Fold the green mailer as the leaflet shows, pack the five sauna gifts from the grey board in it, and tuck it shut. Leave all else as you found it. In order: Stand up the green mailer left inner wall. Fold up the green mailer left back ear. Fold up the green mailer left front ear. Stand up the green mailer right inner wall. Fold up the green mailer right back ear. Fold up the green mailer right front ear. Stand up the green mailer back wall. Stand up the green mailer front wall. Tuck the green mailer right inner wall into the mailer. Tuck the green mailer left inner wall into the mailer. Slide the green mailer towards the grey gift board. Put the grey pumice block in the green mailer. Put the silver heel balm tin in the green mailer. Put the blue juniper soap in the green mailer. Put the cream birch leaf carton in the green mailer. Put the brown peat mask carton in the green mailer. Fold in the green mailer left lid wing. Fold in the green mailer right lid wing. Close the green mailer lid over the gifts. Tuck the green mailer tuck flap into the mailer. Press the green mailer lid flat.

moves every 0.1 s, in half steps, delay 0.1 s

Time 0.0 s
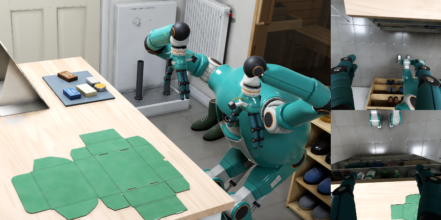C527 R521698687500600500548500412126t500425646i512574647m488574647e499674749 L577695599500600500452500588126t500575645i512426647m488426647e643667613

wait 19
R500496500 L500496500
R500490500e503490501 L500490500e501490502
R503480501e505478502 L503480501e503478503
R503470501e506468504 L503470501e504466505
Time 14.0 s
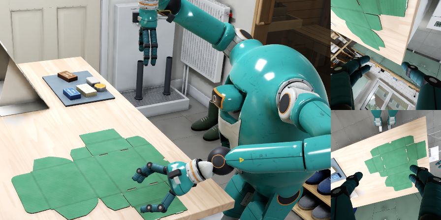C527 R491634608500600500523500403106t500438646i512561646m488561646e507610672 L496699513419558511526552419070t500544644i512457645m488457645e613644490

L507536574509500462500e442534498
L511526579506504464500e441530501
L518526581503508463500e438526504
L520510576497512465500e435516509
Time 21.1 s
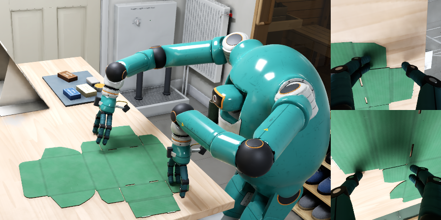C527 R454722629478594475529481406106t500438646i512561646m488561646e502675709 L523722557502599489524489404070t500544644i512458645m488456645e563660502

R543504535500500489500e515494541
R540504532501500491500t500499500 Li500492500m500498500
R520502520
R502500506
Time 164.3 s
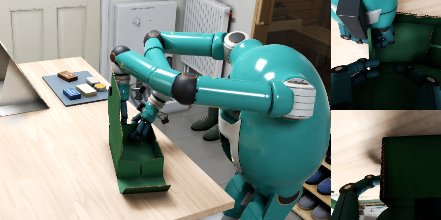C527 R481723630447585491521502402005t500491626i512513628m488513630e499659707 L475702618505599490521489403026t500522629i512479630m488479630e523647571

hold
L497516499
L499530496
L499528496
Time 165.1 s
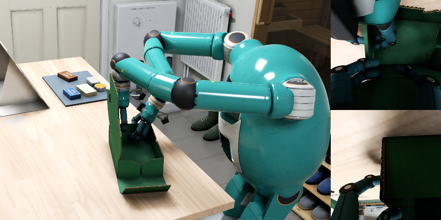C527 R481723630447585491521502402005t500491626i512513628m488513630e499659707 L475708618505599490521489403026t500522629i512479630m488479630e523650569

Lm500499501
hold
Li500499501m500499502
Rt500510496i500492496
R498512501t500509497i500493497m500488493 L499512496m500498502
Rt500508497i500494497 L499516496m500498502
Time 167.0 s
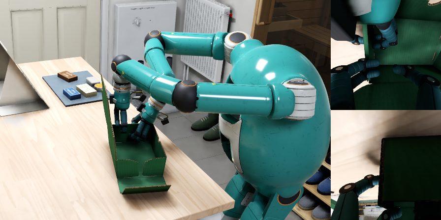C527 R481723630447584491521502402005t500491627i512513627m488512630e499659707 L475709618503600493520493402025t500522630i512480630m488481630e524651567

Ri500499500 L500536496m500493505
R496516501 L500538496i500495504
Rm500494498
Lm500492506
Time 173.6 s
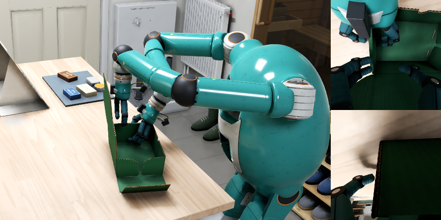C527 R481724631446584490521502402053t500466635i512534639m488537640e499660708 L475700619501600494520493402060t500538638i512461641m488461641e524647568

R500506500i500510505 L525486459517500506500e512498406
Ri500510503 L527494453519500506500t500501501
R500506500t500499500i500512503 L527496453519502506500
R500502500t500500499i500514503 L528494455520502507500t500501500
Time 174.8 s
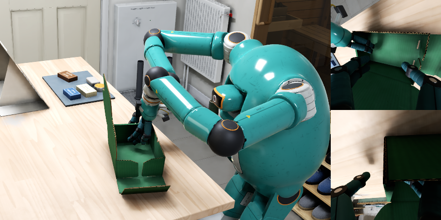C527 R482720631447585491521502402071t500456644i512545646m488543645e499658708 L493694591484592537516539409070t500544644i512457645m488457645e546654514

R503500490506502483500 L519496408536504506500
R503500490506502483500 L519496408536502506500
R502502489506502481500 L518498410534502506500
R500502489507502478500 L516496413534504506500
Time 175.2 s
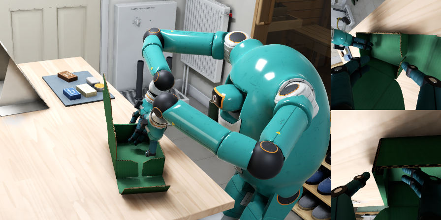C527 R482720629457590495520504402070t500456644i512543645m488543645e498656705 L497693574481580557512559420070t500544644i512457645m488457645e568659499

R500506487509502473500 L516496417532504505500
R501508485512502470500e491494465 L514496429527502505500
R501506485511502468500 L508498459517502504500
R503508484510502471500
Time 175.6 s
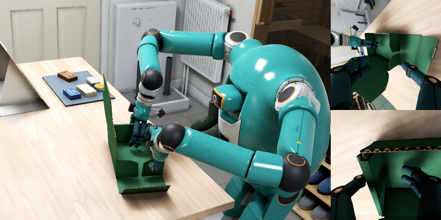C527 R483721626478598503519507402070t500456644i512543645m488543645e497655699 L501691555478562575506578437070t500544644i512457645m488457645e585663493

R501514491506502481500
R501520497 L499502503499500498500
R500524500
R501526502
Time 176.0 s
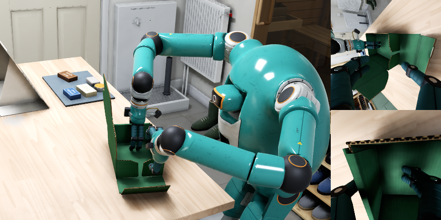C527 R484723624490599506519508402069t500456644i512542645m488543645e496656694 L501691555479562576506578438070t500544644i512457645m488457645e586664493

R500526504i500502501
R500524506
Ri500505503
hold
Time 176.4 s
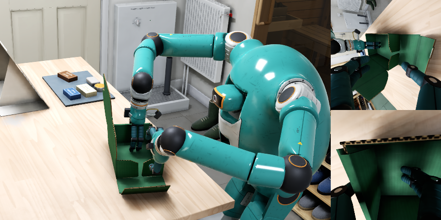C527 R484724623491599504519505402068t500456644i512540643m488542645e496657694 L501691555479562576506578438070t500544644i512457645m488457645e585664493

Ri500506504m500501501
Ri500507504
L498496501
Ri500508504 L496494500
Ri500509504 L496494500
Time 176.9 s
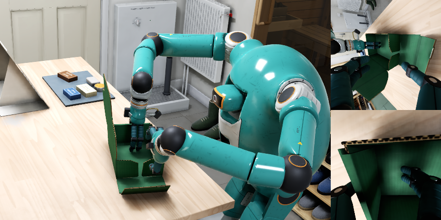C527 R484724623491600503519505402068t500456644i512540644m488542645e496657695 L501691555479562576506578438070t500544644i512457645m488457645e585664493

Rm500501500
Ri500510504
hold
Ri500511503 L497500497
Ri500512503 L500510478e509492496
L507522455497500499500
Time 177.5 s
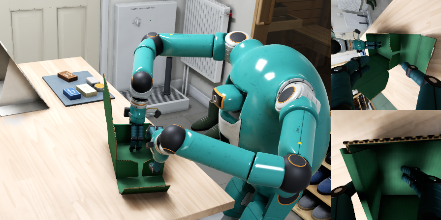C527 R484723623491600503519505402069t500456644i512540645m488543645e496657695 L501690555479562576506578438070t500544644i512457645m488457645e585664493

Ri500513503 L508538437495500498500
L510554430493500498500
Ri500514503 L507572450498500501500
L502584482503500501500
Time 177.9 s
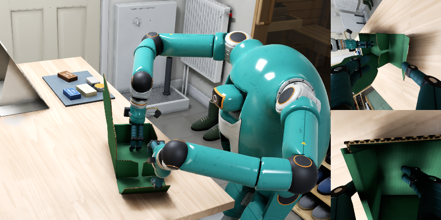C527 R484723624491600503520505402069t500456644i512541645m488543645e497657695 L503698543479564574507576436070t500544644i512457645m488457645e589664492

Ri500514502 L496574517
Ri500515502 L488552543502500499500
L486528554e484516508
Ri500516502 L485510557e481506507
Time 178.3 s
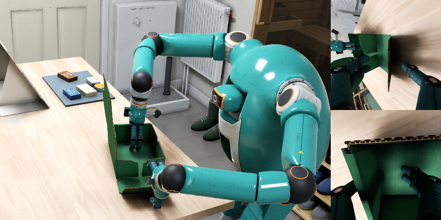C527 R484723624491600503520505402069t500456644i512541645m488543645e496657695 L503714545479563575506578437070t500544644i512457645m488457645e589673493

L487502552e483504506
L489500545
Ri500516502 L490484536503500501500
Ri500517501 L492466531505500502500
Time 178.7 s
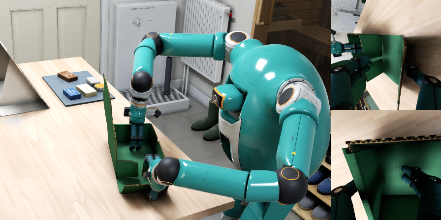C527 R484723624491600503520505402069t500456644i512541645m488543645e497657695 L500715556479563575507577437071t500545644i512457645m488457645e585674495

L492452531510500503500t500497500
Ri500518501 L490448531511502502500t500494500
L490450536511502502500t500492500
Ri500518501 L488454543511502502500t500491500
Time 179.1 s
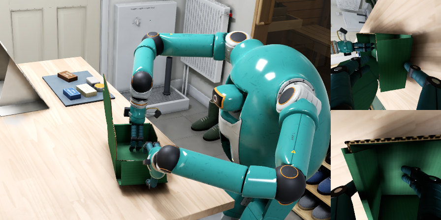C527 R484723624491600504520505402069t500456644i512541645m488543645e497657695 L499705561478560577506580440076t500550644i512457645m488457645e583672495

Ri500519501 L487462552511502502500t500491500
L487468552e475498507
L487476552507500502500e476498509
Ri500518501 L488484547507500502500e476504511
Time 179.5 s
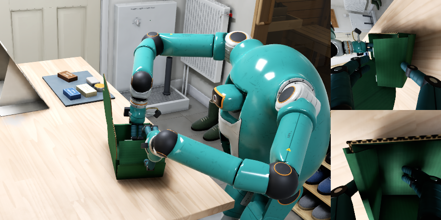C527 R484723624491600503520505402070t500456644i512543645m488543645e497657695 L497696571478555580504583444068t500542644i512457645m488457645e578671496

L492494529t500500501
L496500512t500501501
L498502501t500503501
hold
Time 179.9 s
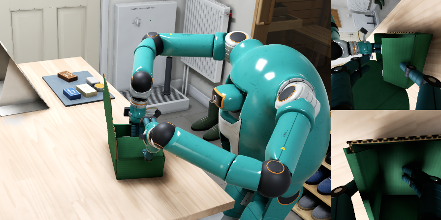C527 R484723624491600503520505402070t500456644i512543645m488543645e497657695 L496694578478553582504584446066t500540644i512457645m488457645e575672498

Lt500504500
Ri500518501
Lt500505500
Ri500519502
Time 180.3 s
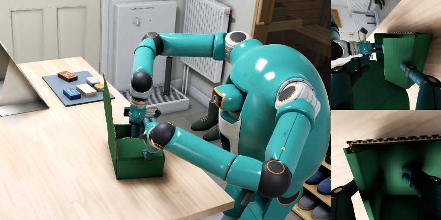C527 R484723624491600503520505402070t500456644i512543645m488543645e497657695 L496694578478553582503584447067t500541644i512457645m488457645e575672498

Lt500505500
hold
Lt500505500
Ri500519501
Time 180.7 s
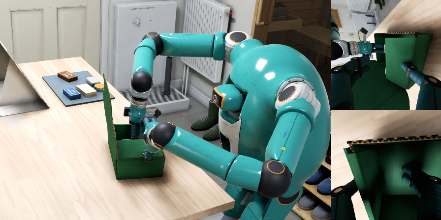C527 R484723624491600503520505402070t500456644i512543645m488543645e497657695 L496694578478553582503584447069t500543644i512457645m488457645e575672498

hold
hold
hold
L495522493486500497500t500501498i500503497m500503497
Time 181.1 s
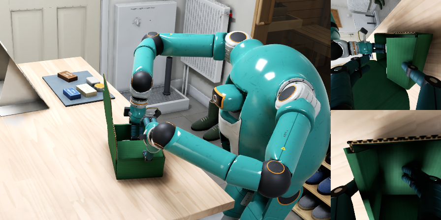C527 R484723624491600503520505402070t500456644i512543645m488543645e497657695 L496694578478553582504584447070t500543644i512457645m488457645e575672498

Ri500520501 L491542488470498494500t500494493i500511485m500511485
L488550485464496494500t500491488i500512486m500512486
L489550487462496495500t500494494i500500501m500500501
Ri500520500 L490540495461496500500t500497498i500502503m500502503
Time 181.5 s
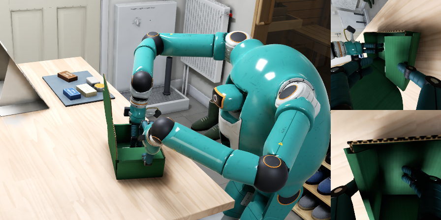C527 R484723624491600503520505402070t500456644i512543645m488543645e497657695 L495699577479564573506576435052t500533639i512465638m488465638e572668498

L492530501463496505500t500495499i500508501m500508501
L494526507464496507500t500494498i500517494m500517494
L495524510464494507500t500493498i500514493m500514493
L494526513465494509500t500512501i500496495m500496495
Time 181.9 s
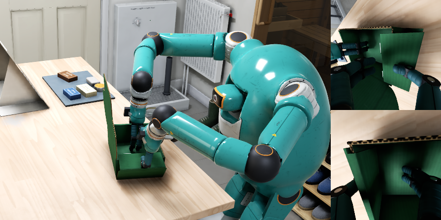C527 R484723624491600504520505402070t500456644i512543645m488543645e497657695 L494706575475584548509551415031t500521629i512473636m488473636e566662500

L496526512467494508500t500517502
L497528510469492507500t500519503
Ri500520501 L499530503466490506500t500516502
L499534498466488506500t500515504
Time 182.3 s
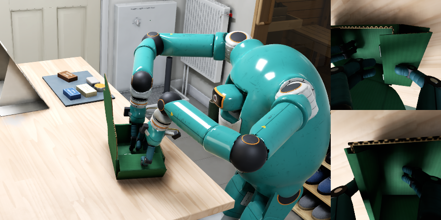C527 R483723624491600503519505402070t500456644i512544645m488543645e497657695 L493708577467592522511527404039t500527626i512471631m488471631e558658505

L501536497471488507500
Ri500519501 L503530497482492504500t500512507
Lt500511509
Lt500509509
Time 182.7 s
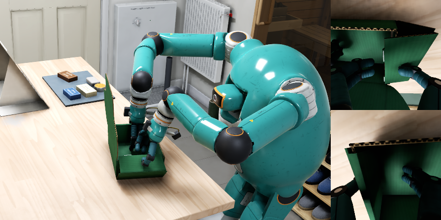C527 R483723624491600503520505402071t500456644i512544645m488543645e497657695 L493711576461592499517506402046t500533623i512470631m488470631e550658511

Lt500507509
Lt500506509
Ri500518501 Lt500505509
L499516498502500499500t500505509
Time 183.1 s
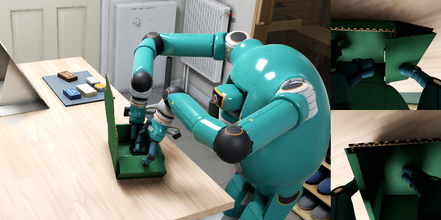C527 R484723624491600503519505402070t500456644i512544645m488543645e497657695 L493710576461592498518505402046t500533626i512470631m488470631e550657511

L497506499t500505509
L496506495506500500500t500504508
Ri500518502 L496510489512502498500
L496514491521506494500
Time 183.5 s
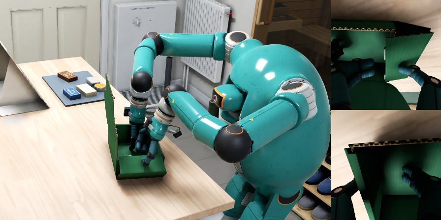C527 R484723624491600503519505402070t500456644i512544645m488543645e497657695 L494709576461592499517506402046t500532631i512470631m488469631e550657511

L496514495527508492500e534506472
L497520499519504495500t500505504
L496528501504500499500
L497534503488496502500t500505504
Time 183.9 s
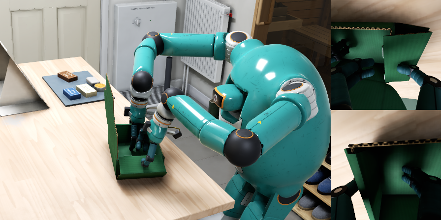C527 R484723624491599504519505402070t500456644i512543645m488543645e497657695 L494708575464593511514517403044t500531631i512470631m488469631e555656507

Ri500519501 L500538504480494503500
L500536504486494503500t500506505
hold
Lt500505506
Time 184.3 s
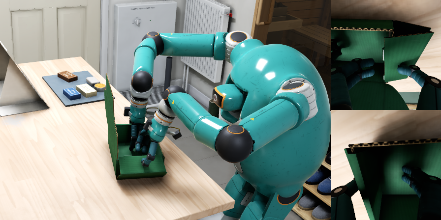C527 R484723624491600503519505402070t500456644i512543645m488543645e497657695 L493710575461592497518505402045t500532628i512470631m488469631e551656511

Lt500505507
hold
Ri500519500 L501522502
L501516502t500505508
L501510502
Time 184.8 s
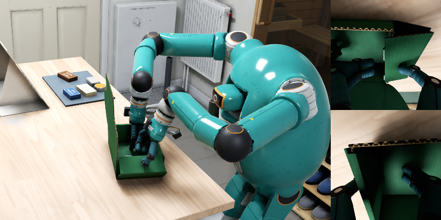C527 R484723624491600503519505402070t500456644i512543645m488543645e497657695 L493710576461592497518505402046t500532629i512470631m488469631e550656511

L500506500
Ri500519501 L499508498504500499500
Lt500503503
Lt500502502
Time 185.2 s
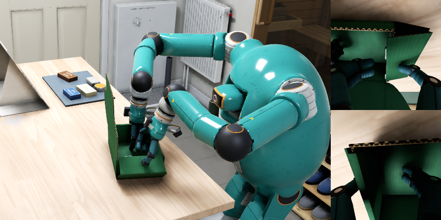C527 R484723624491600503519505402070t500456644i512544645m488543645e497657695 L494709576462592498518505402047t500534633i512470631m488469631e550656511

Lt500501501
L497510499t500505503i500495505m500495505
Ri500518501 L497504499t500511510i500486516m500486516
L499496498t500523514i500479515m500479515
L502484493512504498500t500529510i500483509
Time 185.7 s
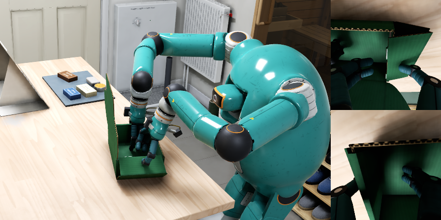C527 R483723624491599504520505402070t500456644i512544645m488543645e497657695 L494709576462592498518506402051t500535634i512467634m488467633e550655511

L503474486524508495500t500522504i500488503m500488503
L504472483531508493500t500513499
L504472483531508493500t500502499i500496500
L504472483531510493500t500496499
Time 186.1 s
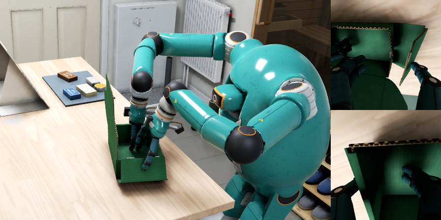C527 R483723624491599504520505402070t500456644i512543645m488543645e497657695 L495703574465593513514519403103t500566646i512445647m488446647e558654505

L504476482529508493500t500493500
L504482477529506493500t500493500
L504490471531506493500t500494500
L504496464532506494500
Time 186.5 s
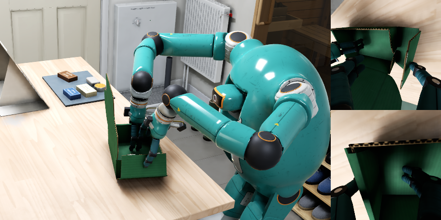C527 R483723624491600504520505402070t500456644i512543645m488543645e497657695 L497696571470589536509540409099t500561645i512444646m488445647e568653499

L503500463530506495500
Ri500517501 L503502463530504495500
L503502463530504495500
L503502463530506495500e528516489
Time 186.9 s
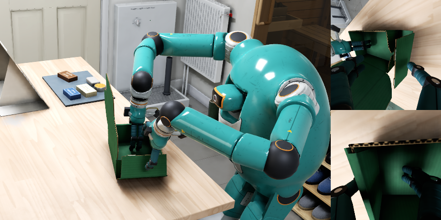C527 R483723624491600504520505402070t500456644i512543645m488543645e497657695 L498695564475578557507560420096t500557645i512444646m488444647e578657494

L502502465529504493500
Ri500517502 L500502477518502496500
hold
hold
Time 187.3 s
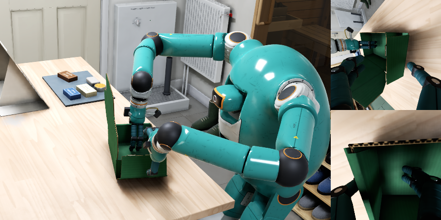C527 R484723624491600504520505402070t500456644i512543645m488543645e496657695 L499694557479567571507574433096t500557645i512444646m488445647e582660493

hold
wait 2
Ri500518501 L497504499
L497506499
L497506497
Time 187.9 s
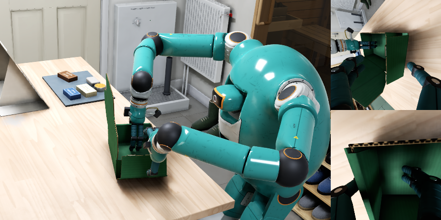C527 R484723624491600503520505402070t500456644i512543645m488543645e496657695 L500694558479567571507574433096t500557645i512444646m488445647e582660493

hold
L497504499
hold
L498512501502500499500
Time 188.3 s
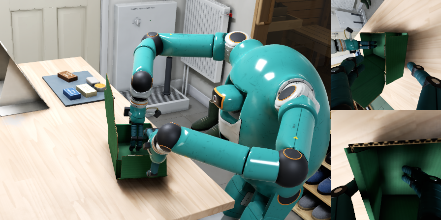C527 R484723624491600503520505402070t500456644i512543645m488543645e496657695 L499695557479567571507574433096t500557645i512444646m488445647e582660493

L497538503504500500500
L497558510504502500500
L495562521504502500500
L491550533504500500500
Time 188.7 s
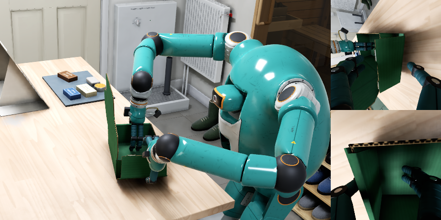C527 R484723624491600503520505402070t500456644i512543645m488543645e496657695 L499703559480565573506576435096t500557645i512444646m488445647e582665494

Ri500518500 L490528542
L490500547e478502510
L489474545503500501500e478490508
L488464543e477486507
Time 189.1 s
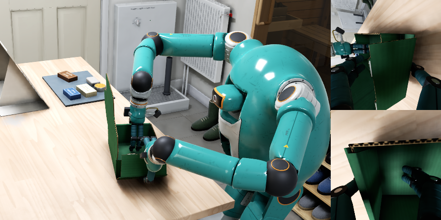C527 R483723624491600504520505402070t500456644i512543645m488543645e496657695 L497706569479564574506577436096t500557645i512444646m488445647e578669496

L489474545500500500500
Ri500518501 L491482538497500499500t500499501
L494492519
hold
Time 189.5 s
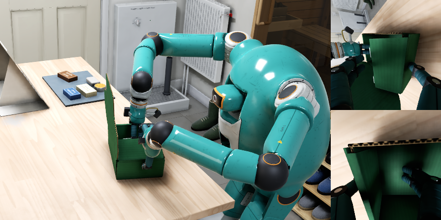C527 R483724624491600504520505402070t500456644i512543644m488543645e496657695 L496701577479564574506577436098t500559645i512444646m488444647e573667498

L497502499t500497501
L497502499500500500500t500497500
Ri500518502 Lt500496500
hold
Lt500499500i500507500m500506500
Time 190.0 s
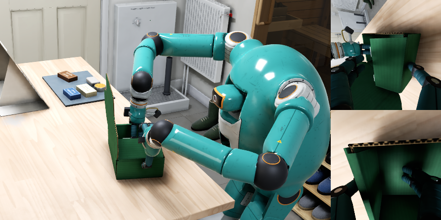C527 R483724624491600504520505402070t500456644i512543644m488543645e497657695 L495701578479564574506576436097t500558645i512444646m488445647e572667498

L497504499497500499500i500513500m500511500
L497508499495500498500i500513498m500511499
L497510499493500498500i500513492m500511494
L497512497494498500500i500513486m500512488
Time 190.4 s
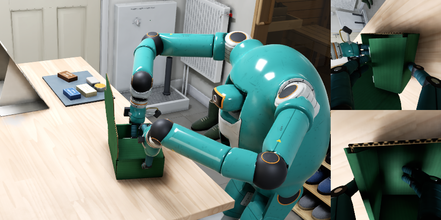C527 R484723624491600503520505402070t500456644i512543645m488543645e497657695 L495702577480566572507574434085t500558645i512456645m488454646e572666498

L497510497493498498500i500507493m500513485
L497510497493500498500t500491501i500501503m500502502
L496512501493500498500t500488501
L496512501493500498500t500484500i500506498m500501502
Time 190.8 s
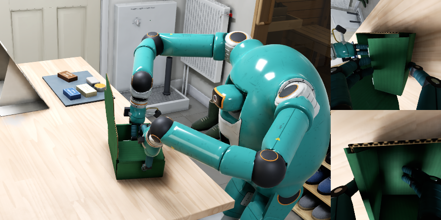C527 R484723624491600503520505402070t500456644i512543645m488543645e497657695 L495704577480570568508570429076t500556646i512461640m488465638e571665498

L496510501493500498500i500512493m500507496
L496512501489498500500i500514492m500508494
L498514505478498504500t500497500i500502497m500500498
L496518508466496506500t500497500i500501496m500500496
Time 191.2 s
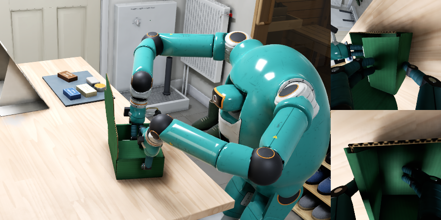C527 R484723624491600503520505402070t500456644i512543645m488543645e496657695 L495706577479576561509564424057t500544645i512470635m488470637e569664499

L496520508462494506500t500497500i500500496m500500496
L498520505464494507500
L496518501464494507500
L496518501462492508500
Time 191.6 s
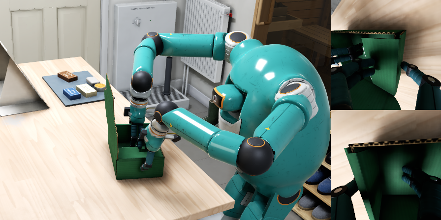C527 R483723624491600503520505402070t500456644i512543645m488543645e497657695 L495710578474587541510544411055t500542645i512470631m488470633e563659502

L494516500463490510500m500499500
L496516500465490509500
L496514500465490509500
L496510500469492509500
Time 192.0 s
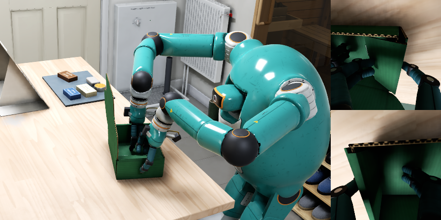C527 R484723624491600503520505402070t500456644i512543645m488543645e497657695 L494713578465593510515516402054t500541645i512471630m488470632e554657507

hold
L497506497496498501500
hold
hold
